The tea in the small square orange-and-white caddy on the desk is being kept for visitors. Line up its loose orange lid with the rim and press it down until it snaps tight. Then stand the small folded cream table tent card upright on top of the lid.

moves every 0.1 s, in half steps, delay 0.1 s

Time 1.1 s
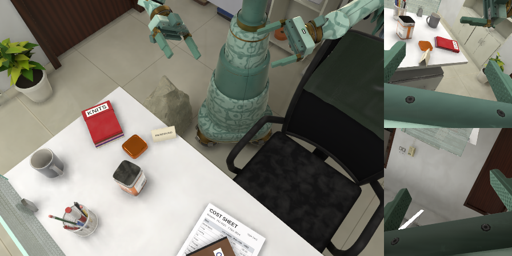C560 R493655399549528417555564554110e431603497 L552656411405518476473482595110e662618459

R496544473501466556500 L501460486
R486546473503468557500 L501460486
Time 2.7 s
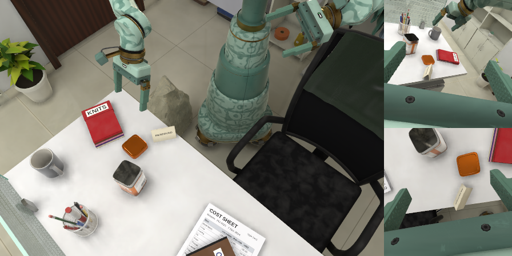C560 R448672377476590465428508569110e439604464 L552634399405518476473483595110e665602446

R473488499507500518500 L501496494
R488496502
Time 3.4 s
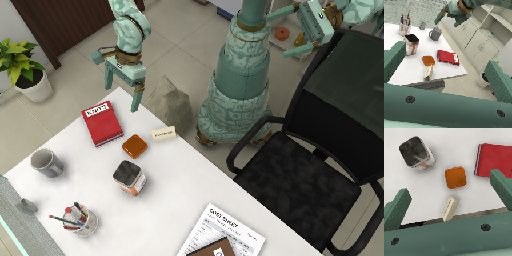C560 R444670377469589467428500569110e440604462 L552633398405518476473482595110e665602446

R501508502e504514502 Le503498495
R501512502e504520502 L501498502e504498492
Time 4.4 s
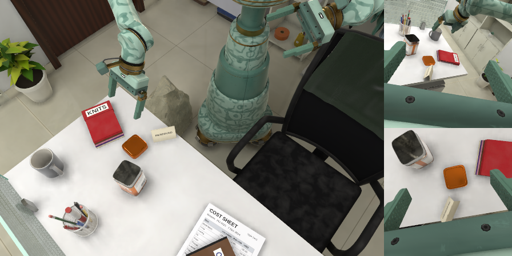C560 R444682377469589467428500569110e441618463 L552633399405518476473482595110e668604442

R500538500e501544502 Le508508488
R500540500e501546502 Le508508488
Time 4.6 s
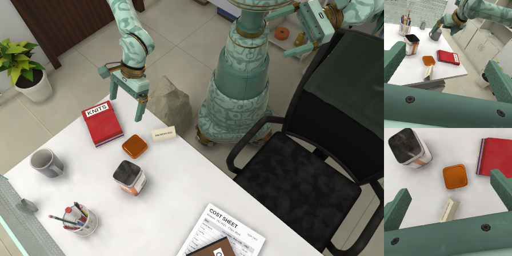C560 R444686377469589467428500569110e441623463 L552633399405518476473482595110e669605441

R500542500e501546502 Le508508488
R500544503e501548502 Le507508489
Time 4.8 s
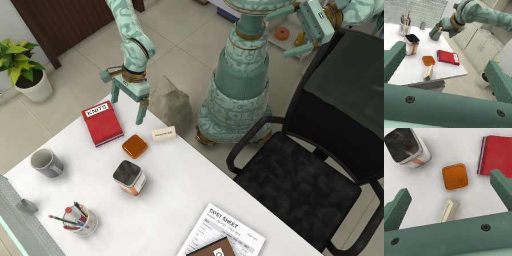C560 R444692377469589467428500569110e442628463 L552633399405518476473482595110e669606440

R500544503e501548502 Le507508489
R500546500e503548500 Le506506488
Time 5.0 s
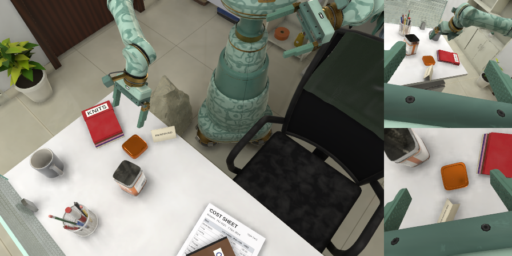C560 R444695377469589467428500569110e442633464 L552633398405518476473482595110e670607438

R500546500e502548499 Le506506488
R500546500e500548500 Le507506489
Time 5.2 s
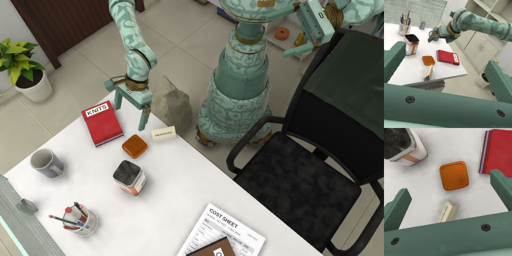C560 R444701377469589467428500569110e442638464 L552633399405518476473482595110e671608437

R500544500e500548500 Le505506491
R500544500e500546500 Le505506491
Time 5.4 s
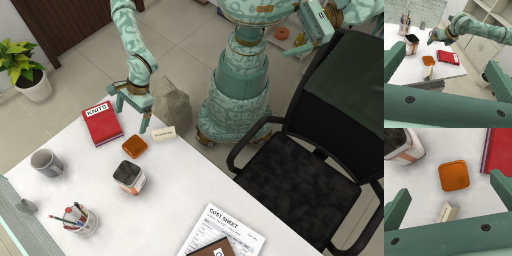C560 R444705377469589467428500569110e442643464 L552633399405518476473482595110e671608436

Re500526500 Le502504493
R501522502e490538500
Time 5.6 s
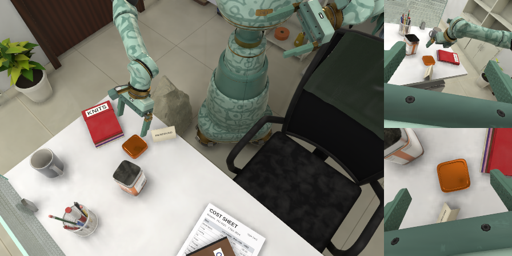C560 R444709377469589467428500569110e443646464 L552633399405518476473483595110e672609436

R501536502e494544499 Le505508491
R500544500e497546500 L500500500e504502492
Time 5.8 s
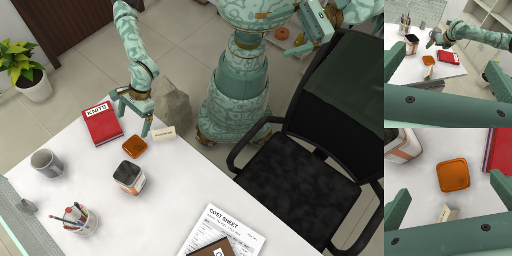C560 R444712377469589467428500569110e442651464 L552633399405518476473482595110e672610435

R499542498e499544498 Le504500492
R498540501e500546500 Le502502493
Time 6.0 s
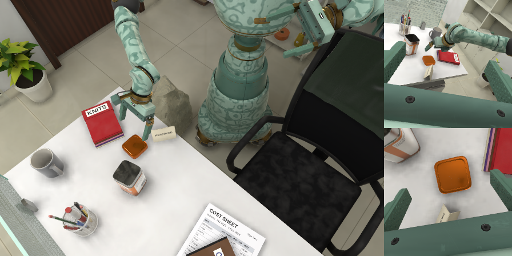C560 R444717377469589467428500569110e442655464 L552633398405518476473483595110e672610434

R501538502e498544501 Le502502493
R501536502e497544500 Le502504496
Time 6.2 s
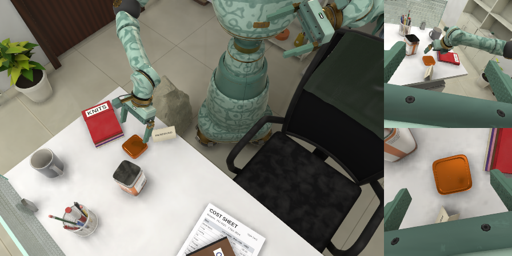C560 R444722377469589467428500569110e442660464 L552633399405518476473482595110e673610433

R500534500e497542500 Le502504496
R498532501e497540500 L500500500e502504496
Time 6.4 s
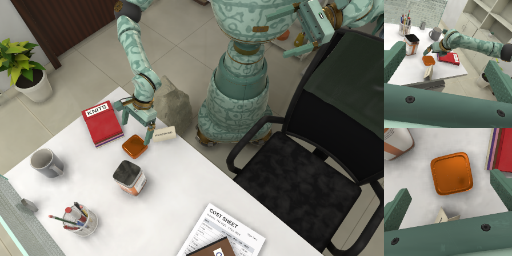C560 R444725377469589467428500569110e441664464 L552633399405518476473482595110e673611433

R498528501e497536500 Le500504497
R501524502e497532500 Le502504499
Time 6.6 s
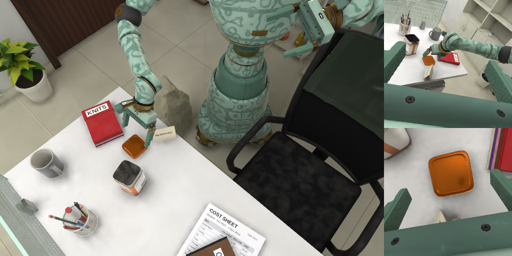C560 R444728377469589467428500569110e441668464 L552633399405518476473482595110e673611433

R500520500e500526500 Le502504499
R500518500e500522500 Le502504499
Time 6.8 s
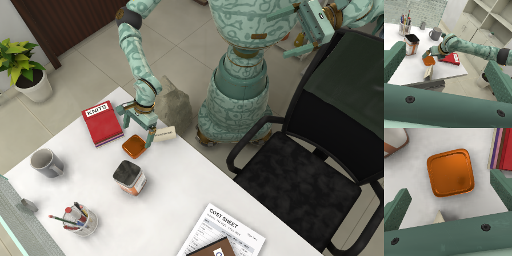C560 R444730377469589467428500569110e441671464 L552633399405518476473482595110e673611433

R501516502e503520500 L501502502
R501512502e503518500
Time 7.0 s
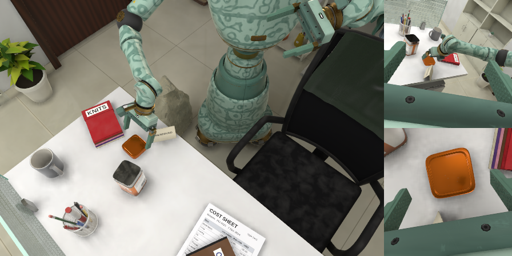C560 R444732377469589467428500569110e441673464 L552633399405518476473483595110e673612433

R500506500e503512500
R500504500e503508500
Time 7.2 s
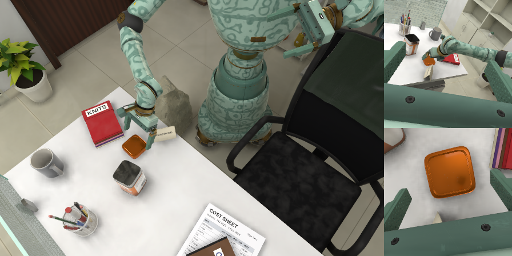C560 R444733377469589467428500569110e441675464 L553633399404518476473482595110e673612433

hold
hold
